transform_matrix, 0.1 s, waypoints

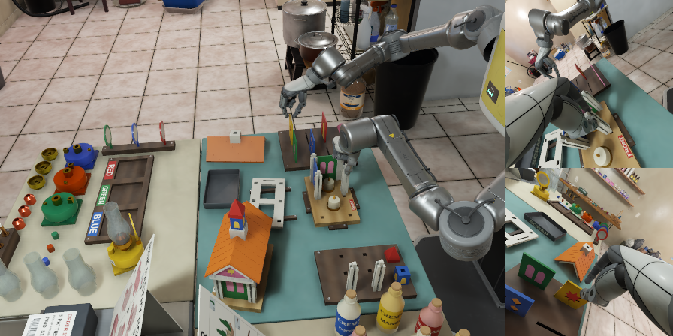R 663 -332 126, 12 0 -99, 99 -1 12, 4, tips 16 36 135, 17 65 135, 7 47 80, -11 43 71. L 538 -7 132, -1 -2 -100, -2 100 -2, 4, tips 16 -37 134, 17 -66 135, 7 -49 68, -11 -47 60. Base. Camera 843 1014 1008, -2 -77 -64, -100 6 -5
right matrix: 0.005 0.992 0.123 0.663 1.000 -0.006 0.003 -0.332 0.004 0.123 -0.992 0.126; gripper: 0.004; thumb: 0.016 0.036 0.135; index: 0.017 0.065 0.135; middle: 0.007 0.047 0.080; ring: -0.011 0.043 0.071
left matrix: -1.000 -0.016 -0.007 0.538 -0.016 1.000 -0.021 -0.007 0.008 -0.021 -1.000 0.132; gripper: 0.004; thumb: 0.016 -0.037 0.134; index: 0.017 -0.066 0.135; middle: 0.007 -0.049 0.068; ring: -0.011 -0.047 0.060
base: 0.000 0.000 0.000

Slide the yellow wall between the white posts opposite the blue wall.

right matrix: 0.005 0.992 0.124 0.664 1.000 -0.006 0.003 -0.332 0.004 0.124 -0.992 0.126; gripper: 0.003; middle: 0.007 0.047 0.081
left matrix: -1.000 -0.016 -0.007 0.538 -0.016 1.000 -0.021 -0.006 0.008 -0.021 -1.000 0.133; gripper: 0.000; thumb: 0.018 -0.056 0.127; index: 0.020 -0.046 0.128; ring: -0.011 -0.046 0.061
base: 0.000 -0.001 0.000
